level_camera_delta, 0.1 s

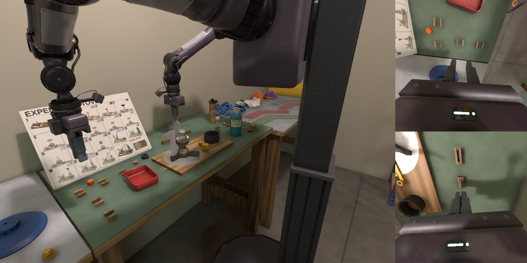R -128 317 1017, 0 100 0, -74 0 68, 2. L -335 253 497, 0 100 0, 78 0 -63, 22. Base. Camera 434, -1 36 93, 100 4 0

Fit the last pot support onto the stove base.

R500492500500500500498 L500500500 B500500500
